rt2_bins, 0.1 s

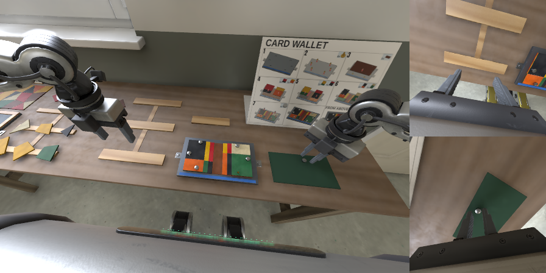R 354 -314 37, 0 0 -100, -75 -66 0, 21. L 315 275 123, 0 1 -100, -3 -100 -1, 72. Base. Head 5 54. Camera 113 7 435, 59 6 -81, 10 -100 0

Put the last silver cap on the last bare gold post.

0 128 128 123 128 128 128 206 128 128 128 128 128 128 88 128 128 128 128 128
